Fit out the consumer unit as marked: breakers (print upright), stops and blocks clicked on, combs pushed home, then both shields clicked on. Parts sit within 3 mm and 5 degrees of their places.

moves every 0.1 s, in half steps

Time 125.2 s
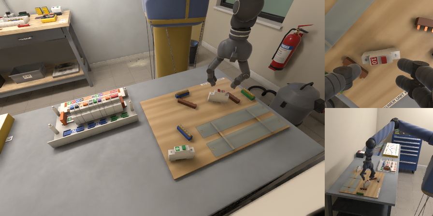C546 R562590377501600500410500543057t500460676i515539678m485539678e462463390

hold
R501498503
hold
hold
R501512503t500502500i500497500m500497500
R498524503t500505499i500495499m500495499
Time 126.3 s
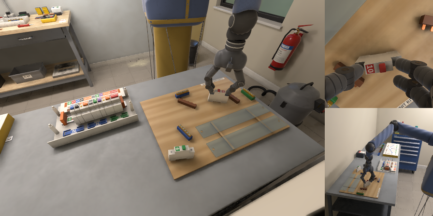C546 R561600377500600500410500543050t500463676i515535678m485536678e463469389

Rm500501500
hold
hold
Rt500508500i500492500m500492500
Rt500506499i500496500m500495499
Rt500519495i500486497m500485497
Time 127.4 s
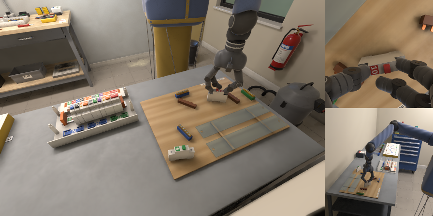C546 R561600377500600500410500543021t500476674i515535678m485505669e463469389

Rt500523491i500469491m500501502
Rt500521492i500470492m500504502
Rt500518493i500473493m500505502
R501490503t500514495i500476494m500507502
R501472503t500513496i500477494m500506502
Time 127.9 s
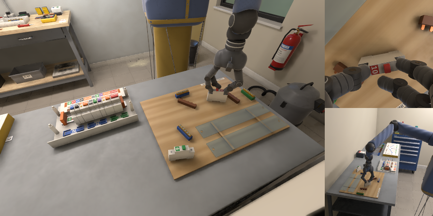C546 R561598377500600500410500543024t500476675i515535679m485510672e463469389

R503446502t500512496i500473493m500505502e494466506
R503422502e492450509
R489408502500506500500e478446512
R462402499500520500500e449446514
R429422491500538500500i500476493e429438520
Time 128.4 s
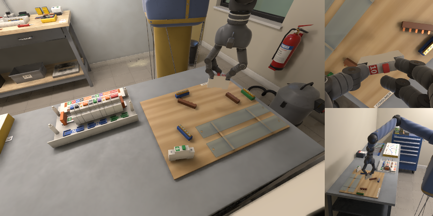C546 R556577376500600499415501552027t500474676i515533679m485513674e456456392

R396460486502554501500e409454521
R380488484502568501500e394486518
R380498484501576498500
R386498483500578500500e399494524
R391498487500578500500e413484528
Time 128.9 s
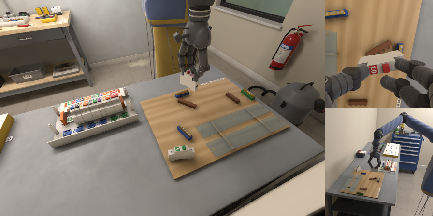C546 R524575371501600500465501594027t500474676i515533679m485513674e429450398

R400494488499578502500e414498527
R403496490502578501500e413518526
R404498488502580501500t500513496m500501500e414522527
R405500487500580500500e418522529
R410498487500578500500e432498533
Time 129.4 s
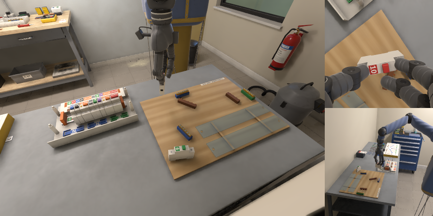C546 R497575368501600500537500593028t500474676i515533679m485514674e405452406

R412496491500578500500i500477493e438486538
R415494491499580502500e437498537
R413496489499580502500t500513496e433516535
R411498488500580500500e433524535
R411498488500578500500e434524537
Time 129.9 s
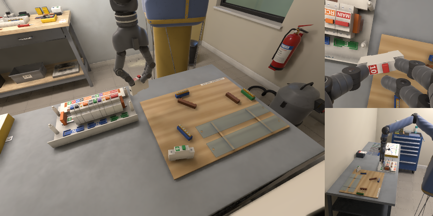C546 R473574364501600500591500542028t500473676i515533679m485514674e387452417

R411498488500578500500e438524538
R413496489500578500500e440524539
R410494490500578500500e446512541
R409496489500580500500e454492544
R405496487500580500500e454496544
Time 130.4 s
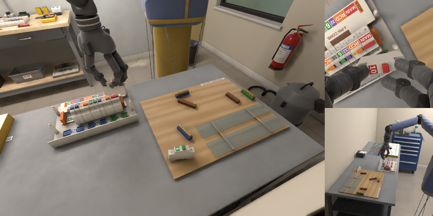C546 R448575361501600500595499470028t500473676i515533679m485514674e371455428

R400496488500578500500e451512544
R395498487500578500500e448524545
R391496487499580502500e450528546
R386494486499578502500e453526545
R382496485500574500500e454526546
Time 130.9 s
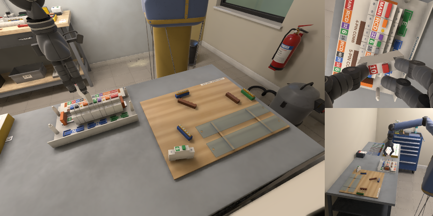C546 R417574357501600499550499414028t500473676i515533679m485514674e357459441

R389502485500564500500e465522537
R409514489499548502500e476522525
R438522492499534502500
R469528496499520502500
R490524500499510502500
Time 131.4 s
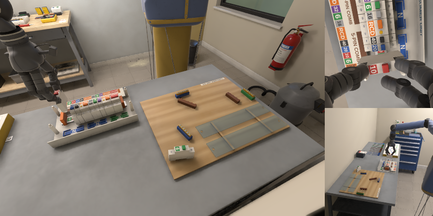C546 R399581354501600499517499401028t500473676i515533679m485514674e351465448

hold
R503498502
hold
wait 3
R503494502
hold
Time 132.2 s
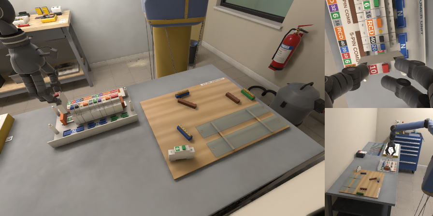C546 R399581354500600499516499401028t500473676i515533679m485514674e351466448

hold
R503496502
hold
R503498502
R503508499498504499500
R503520499
R502536501498502499500
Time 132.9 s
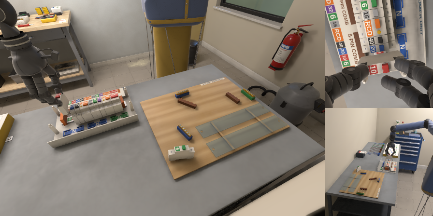C546 R399584353501600498515498401028t500473676i515533679m485514674e350467448

R503548499e502524489
R503554502e507520486
R505546503t500512497
R504534505
R502522504
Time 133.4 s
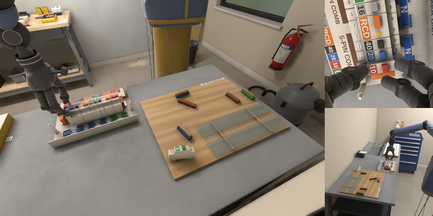C546 R399597353501600498514498401028t500473677i515533678m485514674e351472445

R502516504
R502514504t500512496i500479494m500502501
R502510501
R502512501t500511496i500481494
R502516501t500512496
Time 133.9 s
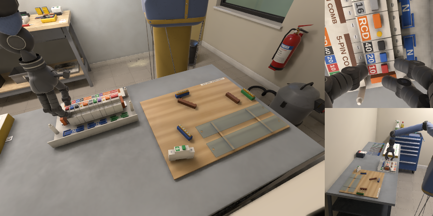C546 R399600354501600498514498401029t500472676i515532678m485516675e351473445

R502520501t500515496i500478494m500499500
Rt500521492i500479495m500495498
Rt500525491i500475493m500492497
Rt500526490i500474493
hold
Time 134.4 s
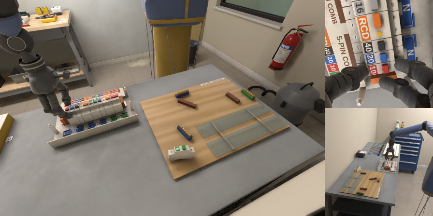C546 R399600354501600499514499401026t500473675i515533678m485510672e352474444

R502516501t500519494i500480496m500499500
R502506501t500506498i500493499m500501500
R502496501t500499500i500501500m500503501
R503494502t500497500i500502500m500504501
Rt500497500i500503500m500505501
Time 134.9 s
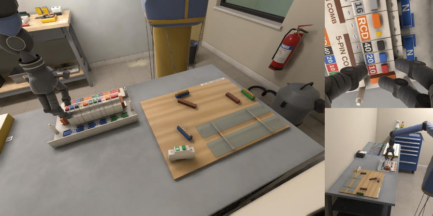C546 R399600353501600498514498401029t500471675i515534678m485511673e352474445

Rt500496500i500504500m500506501
Rt500489501i500509500m500521503
Rt500488501i500506500m500522504
R501494503t500493501i500502500m500520504
R501480503m500512502
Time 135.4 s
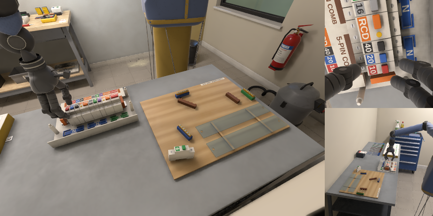C546 R400599353501600498514498401055t500459676i515541678m485533677e351473445

R504460501i500498500m500506501e503484499
R518440495500496500500e509472494
R537434489500492500500
R571450473502484501500
R600474459502474501500
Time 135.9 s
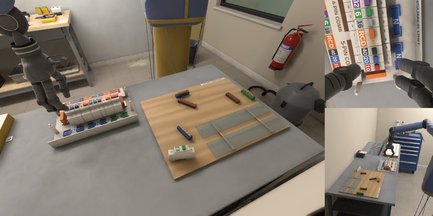C546 R407587350502600498521498402057t500460676i515539678m485538678e355467442

R615490452502468501500m500501500e573488421
R616496453499464502500e580486421
R615496455499462502500e582488425
R616496457500460500500e585492427
R614496456500458500500e588496431
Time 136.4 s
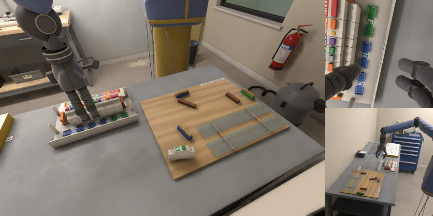C546 R438586337501600499552499415057t500460676i515539678m485539678e377463421

R615496455498454499500e594498433
R616498453500454500500e597496438
R615498455499456502500e604498440
R615496455499456502500e607498445
R615496455499456502500e608502450
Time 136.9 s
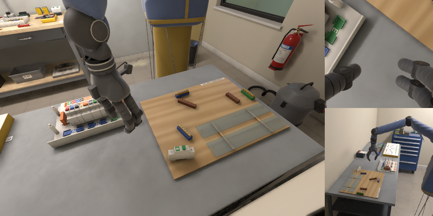C546 R469586324501600500583500444057t500460676i515539678m485539678e404460404

R615496455498458499500e615504452
R615496455498460499500e618506457
R615494455499464502500e625510461
R612498455499468502500e629514466
R599502461500474500500
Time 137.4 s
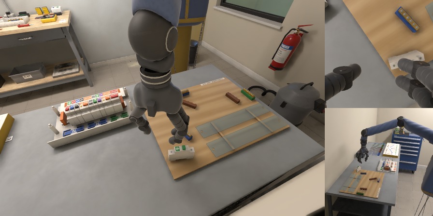C546 R499586311500600501597500477057t500460676i515539678m485539678e437460393

R578508471498482499500
R550514483497488501500
R527518492497492501500
R511514498
hold
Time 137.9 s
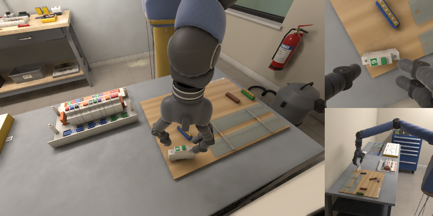C546 R511590305500600500599500488057t500460676i515539678m485539678e451465390

hold
hold
hold
hold
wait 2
R502510504t500502500i500498500m500498500
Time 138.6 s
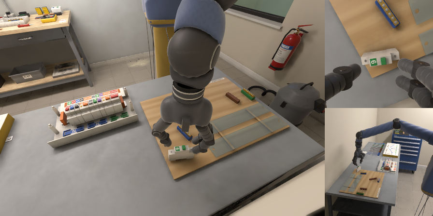C546 R512590305500600500599500488057t500460676i515539678m485539678e451465390

R505522503t500511498i500492499m500492499
R506532502t500504500i500497500m500497500
R504532501t500512497i500490498m500490498
R503528502t500496501i500501500m500502501
R501518503
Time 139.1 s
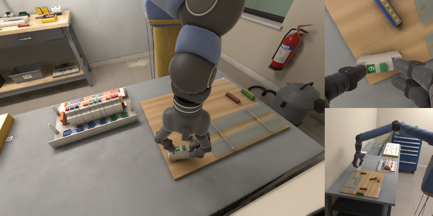C546 R512599305500600500599500488043t500468675i515533677m485533677e452470389

R501508503t500492502
Ri500503501
R503496502t500499500
hold
hold
hold
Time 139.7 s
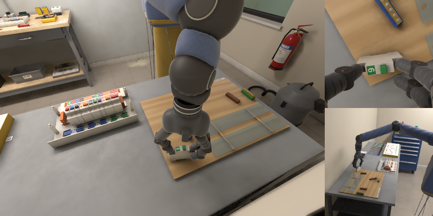C546 R512600305500600500599500488051t500462676i515536678m485536678e452471389

Rt500508500i500491500m500491500
Rt500503499i500497499m500497499
Rt500514496i500489497m500489497
Rt500525491i500480494m500480494
Rt500533486i500473491m500474491
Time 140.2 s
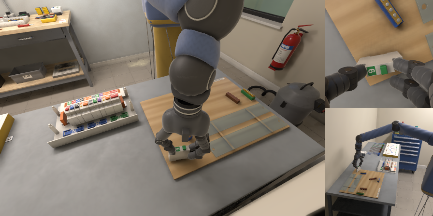C546 R512600305500600500599500488035t500471674i515531677m485525676e452471389

Rt500529488i500472491m500480493
Rt500527489i500467489m500488496
Ri500464488
Ri500463488m500498501
Rt500524491i500464488m500500501
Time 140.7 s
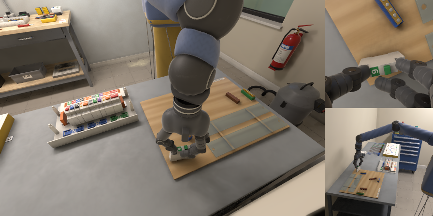C546 R512600305500600500599500488021t500476674i515535678m485504669e452471389

Rt500522492i500465489m500501502
R501490503t500520493i500470491m500503501e513498499
R501472503t500518494i500471492m500504502
R503444502t500516495i500473493m500505502
R502420504t500514495i500474493m500505502
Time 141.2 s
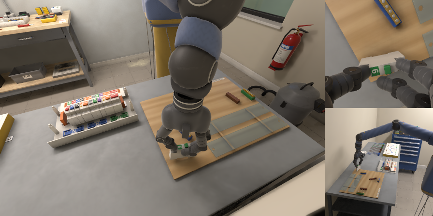C546 R512594305500600500599500488023t500476675i515535679m485508672e451467390

R489406509500504500500t500512496i500475494m500505502
R464400517500508500500t500511497i500477494e466444515
R435420528500516500500t500510497i500476494m500503501e436452520
R404458542502524501500i500476493m500503501e405476523
R385490548503530499500t500510497i500478494e388496526
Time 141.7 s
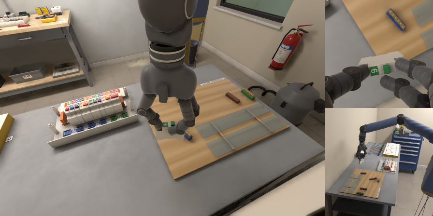C546 R499574311500600499597500476027t500474676i515534679m485513674e435453395

R381498548501534498500t500509497i500479494m500503501e382502531
R385498548500536500500i500478494e387508535
R384496550500540500500e388510540
R386496551500542500500e396512543
R383496549502542501500t500512496e397514549
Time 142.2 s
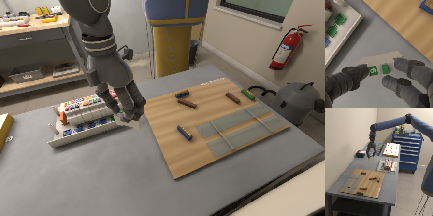C546 R467574323501600498583499444029t500473676i515533679m485516675e402453407

R383496549501544498500t500514495i500477493m500498499e403514550
R384498550501544498500
R384498550500544500500
R383496549502544501500e415516561
R384496550502542501500e420512564
